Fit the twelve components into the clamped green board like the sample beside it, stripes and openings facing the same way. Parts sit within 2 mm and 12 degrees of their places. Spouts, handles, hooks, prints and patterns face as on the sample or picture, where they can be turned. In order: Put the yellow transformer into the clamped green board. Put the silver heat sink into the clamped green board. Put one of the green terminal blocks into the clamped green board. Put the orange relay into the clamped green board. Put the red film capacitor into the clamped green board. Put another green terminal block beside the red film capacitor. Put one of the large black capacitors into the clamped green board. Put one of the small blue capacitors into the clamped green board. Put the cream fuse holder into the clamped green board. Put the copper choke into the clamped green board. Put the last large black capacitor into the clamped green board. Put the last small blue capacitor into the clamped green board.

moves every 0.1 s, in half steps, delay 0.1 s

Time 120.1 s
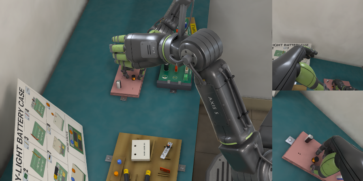C545 R483744520497600500402497518017t515524625i515569625m506543573r490540564l478540558e553672575 L496636435493555583600500509096t515512623i521394624m504394625r487393622l472396602e557673368

Rt500502500l501500501
hold
hold
Rt500501500
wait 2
Rt500506500i500495500
hold
Rt500506500i500495500
Rt499505500i500494500
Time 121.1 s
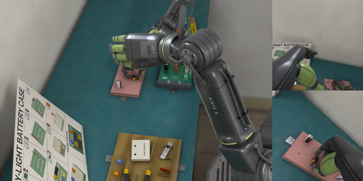C545 R483744520497600500402497518012t515528625i515566626m506543574r490540566l479540559e553672575 L496636435493555583600500509096t515512623i521394624m504394625r487393622l472396602e557673368

Rt499505500i500495500
Rt500503500i501494500
Rt500500499i501494500
Rt501509497i501492497
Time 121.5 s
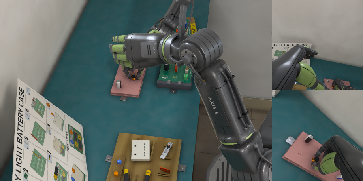C545 R484744520497600500402497518004t515532625i516560626m506543574r490540566l479540559e553672575 L496636435493555583600500509096t515512623i521394624m504394625r487393622l472396602e557673368

Rt503526490i504478490m500500497r500500497l500500498
Rt505539481i507467480
R504498501t506543478i508464478m500500497r500500497l500500497
Rt506541478m500500497r500500497
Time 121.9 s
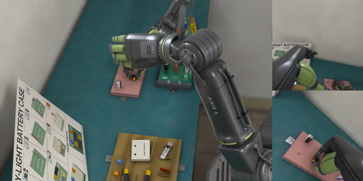C545 R483744520497600500402497518002t515534624i516557625m506544572r490540564l479540558e553672575 L496636435493555583600500509096t515512623i521394624m504394625r487393622l472396602e557673368

Rm500500497r500500497l501501498
R501496502m500500497r500500497l501501498
R501494502500500498500m500500497r500500497l500501498
hold
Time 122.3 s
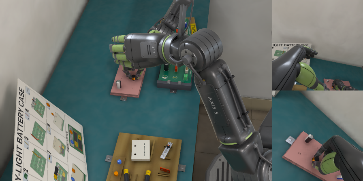C545 R484744520497600500402497518001t514535624i516557625m506544569r490540561l479540555e553672575 L496636435493555583600500509096t515512623i521394624m504394625r487393622l472396602e557673368

R501492502499500498500t507540478m500500497r500501497l500500498
hold
Rm500500497l500501498
hold
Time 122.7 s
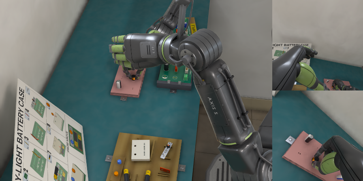C545 R484744520499600499402499518001t515534624i516557625m506544566r490541558l479541553e553672575 L495636435493555583600500509096t515512623i521394624m504394625r487393622l472396602e557673368

Rm500501498r499501499
hold
hold
R501490502
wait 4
R502488500500502498500
hold
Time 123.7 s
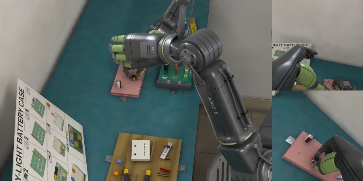C545 R484744520499600499402499518002t515534624i516557625m506545563r490542557l478542552e553671575 L495636435493555583600500509096t515512623i521394624m504394625r487393622l472396602e557673368

R502488500500500500500
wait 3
R504486501
hold
hold
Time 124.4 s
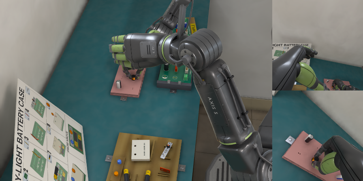C545 R484744520499600500402499518002t515534624i516557625m506545563r490542557l478542552e553671574 L495636435493555583600500509096t515512623i521394624m504394625r487393622l472396602e557673368

R504486501500500502500
hold
hold
hold
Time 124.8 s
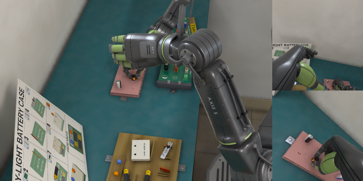C545 R484744520499600500402499518002t515534624i516557625m506545563r490542557l478542552e553671575 L495636435493555583600500509096t515512623i521394624m504394625r487393622l472396602e557673368

hold
R502484500
hold
hold
hold
hold
R502482500
hold
R502482500500500500500
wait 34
R503482503
hold
hold
hold
hold
hold
hold
hold
hold
hold
hold
hold
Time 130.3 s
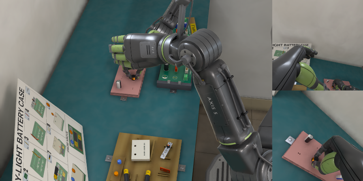C545 R484744520499600500402499518002t515534624i516557625m506545563r490542557l478542552e553671575 L495636435493555583600500509096t515512623i521394624m504394625r487393622l472396602e557673368

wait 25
R502482500498500500500
hold
hold
R504482501500500500500
hold
hold
hold
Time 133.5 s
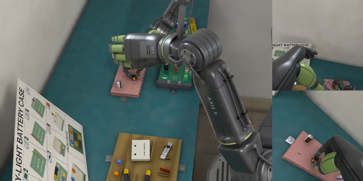C545 R484744520500600499402500518002t515534624i516557625m506545563r490542557l478542552e553671575 L495636435493555583600500509096t515512623i521394624m504394625r487393622l472396602e557673368

hold
hold
hold
hold
hold
hold
hold
hold
hold
hold
hold
hold
hold
hold
hold
hold
hold
hold
hold
hold
hold
hold
hold
hold
hold
hold
hold
hold
hold
R502482500
hold
R501482502
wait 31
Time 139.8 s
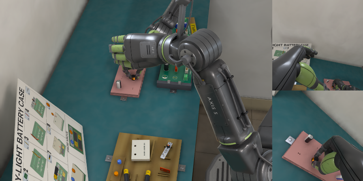C545 R483744520500600499402500518002t515534624i516557625m506545563r490542557l478542552e553671575 L495636435493555583600500509096t515512623i521394624m504394625r487393622l472396602e557673368

hold
hold
hold
R502480500
hold
R504480501
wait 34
R502480500
hold
R502480500500500502500
hold
hold
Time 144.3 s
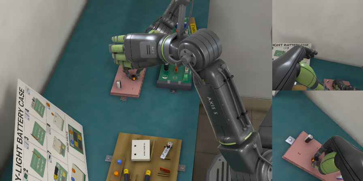C545 R483744520500600499402500518002t515534624i516557625m506545563r490542557l478542552e553671575 L495636435493555583600500509096t515512623i521394624m504394625r487393622l472396602e557673368

hold
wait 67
R497482503500502494500
R493484504499502487500
R491488504498500485500e490486483
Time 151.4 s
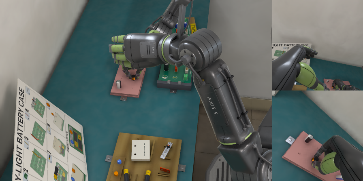C545 R483744520501600499402502518002t515534624i516557625m506545563r490542557l478542552e553671574 L495636435493555583600500509096t515512623i521394624m504394625r487393622l472396602e557673368

R490490506497500487500
R490488506498500491500
R493488504
hold
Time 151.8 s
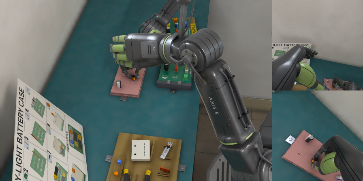C545 R483744520511599498402511518003t515532625i516555625m506545563r490542557l478542552e552670572 L496636435493555583600500509096t515512623i521394624m504394625r487393622l472396602e557673368

hold
R492490506498502493500
R490492508497502487500
R488492507498500485500
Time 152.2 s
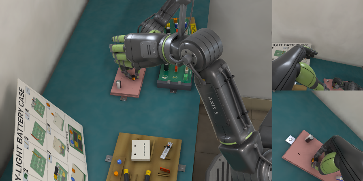C545 R482744520513599497403513518003t515531625i516554624m506545563r490542557l478542552e551670571 L496636435493555583600500509096t515512623i521394624m504394625r487393622l472396602e556673368

R486492507498500485500
hold
hold
R492490506
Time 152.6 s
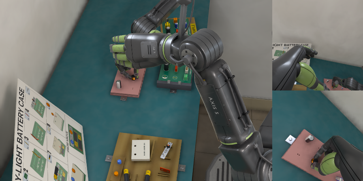C545 R482744520522597496404523517004t515529625i517552623m506545563r490542557l478542552e550671568 L496636435493555583600500509096t515512623i521394624m504394625r487393622l472396602e556673368

hold
hold
R490490508499500496500
R487492509498500491500
R485492509499502489500
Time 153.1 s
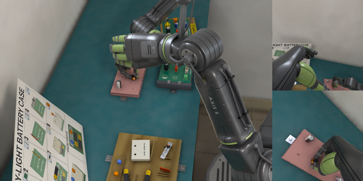C545 R482744520524597495405525517005t515528625i517551623m506545563r490542557l478542552e550671568 L496636435493555583600500509096t515512623i521394624m504394625r487393622l472396602e556674368

R485492509498502491500
R485492509
R487490509499500498500
hold
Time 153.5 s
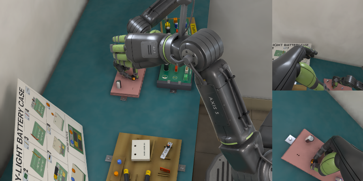C545 R481745520529595494406530517006t515526626i517549623m506545563r490542557l478542552e549672565 L496636435493555583600500509096t515512623i521394624m504394625r487393622l472396602e556674368

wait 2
R487490509
R485490509
R485490509500502498500
hold
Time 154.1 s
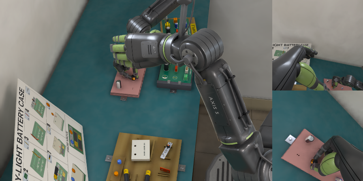C545 R481745520530595494406530517006t515526626i517549622m506545563r490542557l478542552e549672565 L496636435493555583600500509096t515512623i521394624m504394625r487393622l472396602e556674368

hold
hold
R485488509
hold
R485486511
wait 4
R485486509500502502500
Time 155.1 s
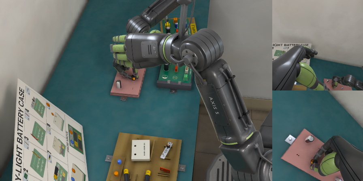C545 R481745520530595494406531517006t515526626i517549622m506545563r490542557l478542552e549672564 L496636435493555583600500509096t515512623i521394624m504394625r487393622l472396602e556674368

hold
hold
hold
hold
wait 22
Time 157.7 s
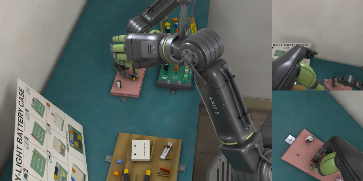C545 R481745520530595494406530517006t515526626i517549622m506545563r490542557l478542552e549672565 L496636435493555583600500509096t515512623i521394624m504394625r487393622l472396602e556674368

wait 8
R483486510499502498500
hold
hold
R483484510
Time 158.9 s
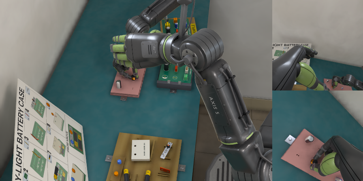C545 R481745520531595494407532517006t515525626i517548622m506545563r490542557l478542552e549673564 L496636435493555583600500509096t515512623i521394624m504394625r487393622l472396602e556674368

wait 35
R485484509
R485484509499500498500
hold
R485484509500502500500
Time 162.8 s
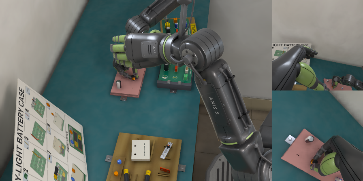C545 R481745520532595494407532517006t515525626i517549622m506545563r490542557l478542552e549673564 L496636435493555583600500509096t515512623i521394624m504394625r487393622l472396602e556674368

hold
hold
hold
hold
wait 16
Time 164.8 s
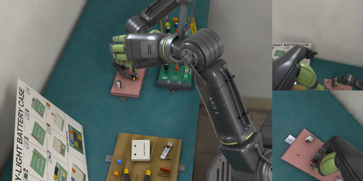C545 R481745520532595494407532517006t515525626i517549622m506545563r490542557l478542552e549673564 L496636435493555583600500509096t515512623i521394624m504394625r487393622l472396602e556674368

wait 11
R484484508
hold
hold
R483482510498502500500
hold
hold
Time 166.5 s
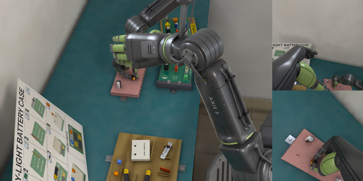C545 R481745520532594493407533517006t515525626i517548622m506545563r490542557l478542552e549673563 L496636435493555583600500509096t515512623i521394624m504394625r487393622l472396602e556674368

hold
hold
hold
hold
hold
hold
R484482508500500500500
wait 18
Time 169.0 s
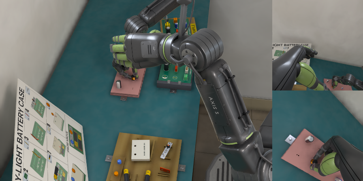C545 R481745520533594494407533516006t515525626i517548622m506545563r490542557l478542552e549673563 L496636435493555583600500509096t515512623i521394624m504394625r487393622l472396602e556674368

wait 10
R484484508
hold
hold
hold
hold
hold
hold
hold
R484484508498502500500
hold
hold
hold
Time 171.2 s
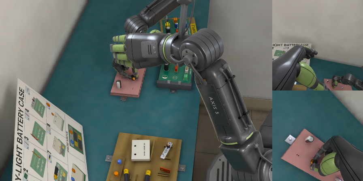C545 R481745520533594493407534516006t515525626i517548622m506545563r490542557l478542552e549673563 L496636435493555583600500509096t515512623i521394624m504394625r487393622l472396602e556674368

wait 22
R481482510
hold
R481482510500502500500t506550476i506474482m500500499r500501499l500500499
hold
hold
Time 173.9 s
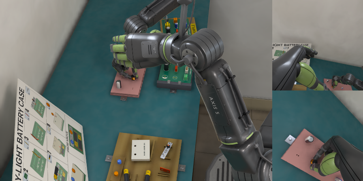C545 R481745520534594493408534517007t515525626i517548622m506545563r490542556l478542551e549673563 L496636435493555583600500509096t515512623i521394624m504394625r487393622l472396602e556674368

hold
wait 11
R481482510498502500500
hold
hold
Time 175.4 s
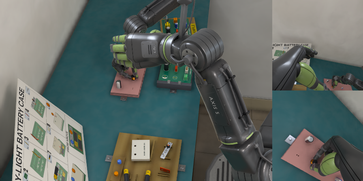C545 R481745520534594493408535516007t515525626i517548622m506545562r490543556l478542551e548673563 L496636435493555583600500509096t515512623i521394624m504394625r487393622l472396602e556674368

hold
hold
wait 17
R481484510500502500500
hold
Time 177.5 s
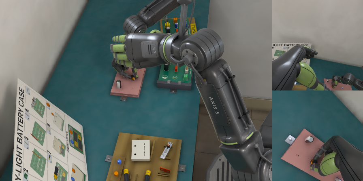C545 R481745520534594493408535516007t515525626i517548622m506545562r490543556l478542551e548673562 L496636435493555583600500509096t515512623i521394624m504394625r487393622l472396602e556674368

hold
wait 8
R481482510498502500500
hold
hold
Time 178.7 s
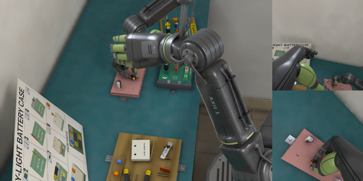C545 R481745520535593493408536516007t515525626i517548622m506545562r490543556l478542551e548673562 L496636435493555583600500509096t515512623i521394624m504394625r487393622l472396602e556674368

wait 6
R481482510500500500500
hold
hold
hold
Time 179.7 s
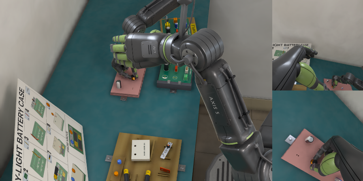C545 R480745520535593493408536516007t515525626i518548622m506545562r490543556l478542551e548673562 L496636435493555583600500509096t515512623i521394624m504394625r487393622l472396602e556674368

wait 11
R482484508
R482484508498502500500
hold
R482484508500502500500
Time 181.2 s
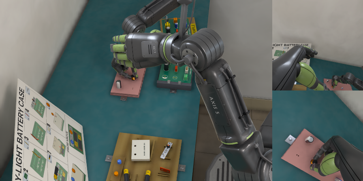C545 R480745520536593493408536516007t515525626i518548622m506545562r490543556l478542551e548673562 L496636435493555583600500509096t515512623i521394624m504394625r487393622l472396602e556674368

hold
hold
hold
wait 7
R481484510498502500500
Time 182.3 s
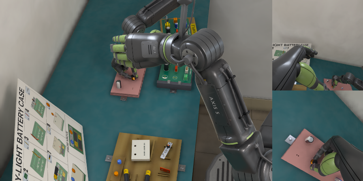C545 R480745520536593493408537516007t515525626i518548622m506545562r490543556l478542551e548673561 L496636435493555583600500509096t515512623i521394624m504394625r487393622l472396602e556674368

hold
hold
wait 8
R482484508500502500500
hold
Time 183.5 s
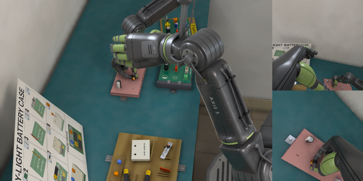C545 R480745520536593492409537516007t515525626i518548622m506545562r490543556l478542551e548674561 L496636435493555583600500509096t515512623i521394624m504394625r487393622l472396602e556674368

hold
hold
hold
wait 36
R482484508499502498500
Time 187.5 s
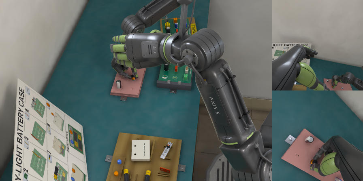C545 R480745520537593493409538516007t515525626i518548622m506545562r490543556l478542551e548674561 L496636435493555583600500509096t515512623i521394624m504394625r487393622l472396602e556674368

hold
hold
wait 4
R483484510500500502500
hold
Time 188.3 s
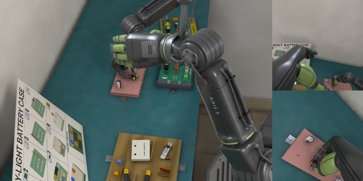C545 R480745520538592492409539516007t515525626i518548622m506545562r490543556l478542551e548674560 L496636435493555583600500509096t515512623i521394624m504394625r487393622l472396602e556674368

R484482508500502502500
hold
hold
hold
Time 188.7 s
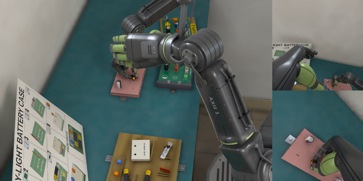C545 R481745520537593492409538516006t515525626i518548622m506545562r490543556l478542551e548674561 L496636435493555583600500509096t515512623i521394624m504394625r487393622l472396602e556674368

hold
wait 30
R481484510
R481484510500502498500
hold
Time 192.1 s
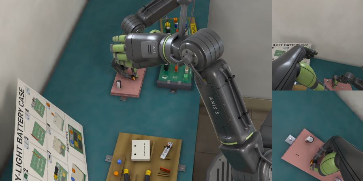C545 R480745520537592492409538516007t515525626i518548622m506545562r490543556l478542551e548674561 L496636435493555583600500509096t515512623i521394624m504394625r487393622l472396602e556674368

hold
R481484510
hold
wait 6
R481484510498502500500
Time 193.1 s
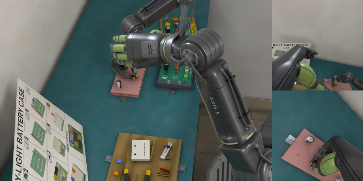C545 R480745520538592493409539516007t515525626i518548622m506545562r490543556l478542551e548674560 L496636435493555583600500509096t515512623i521394624m504394625r487393622l472396602e556674368

hold
hold
hold
hold
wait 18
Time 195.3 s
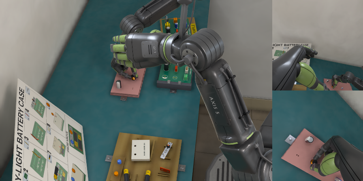C545 R480745520539592492410539516007t515525626i518548622m506545562r490543556l478542551e548674560 L496636435493555583600500509096t515512623i521394624m504394625r487393622l472396602e556674368

hold
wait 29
R483484510498500500500
hold
R481484510500502500500
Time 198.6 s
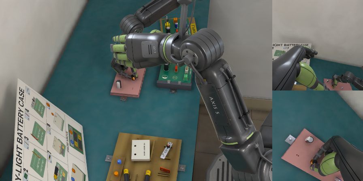C545 R480745520539592492410540516006t515525626i518548622m506545562r490543556l478542551e548674560 L496636435493555583600500509096t515512623i521394624m504394625r487393622l472396602e556674368

hold
hold
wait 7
R484484508
R484484508498502500500
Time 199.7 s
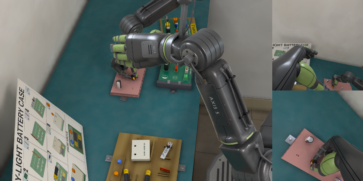C545 R480745520539592492410540516007t515525626i518548622m506545562r490543556l478542551e548674560 L496636435493555583600500509096t515512623i521394624m504394625r487393622l472396602e556674368

hold
hold
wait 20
R484484508500502498500
hold
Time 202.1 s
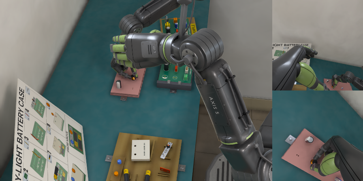C545 R480745520540591491410541516006t515525626i518548622m506545562r490543556l478542551e548674560 L496636435493555583600500509096t515512623i521394624m504394625r487393622l472396602e556674368

hold
R484484508
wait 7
R481486510500500502500
hold
hold
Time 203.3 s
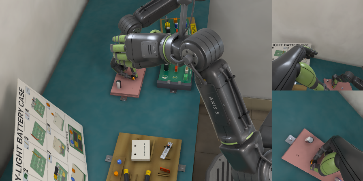C545 R480745520541591492410541516007t515525626i518548622m506545562r490543556l478542551e548674559 L496636435493555583600500509096t515512623i521394624m504394625r487393622l472396602e556674368

hold
hold
hold
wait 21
R483488510498502500500
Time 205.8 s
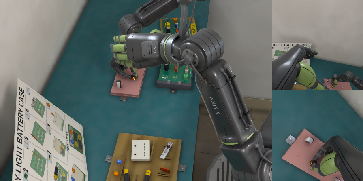C545 R480744520540591492410541516007t515525626i518547622m506545562r490543556l478542551e547674558 L496636435493555583600500509096t515512623i521394624m504394625r487393622l472396602e556674368

hold
hold
hold
Rt506551475
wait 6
R483488512501502502500
hold
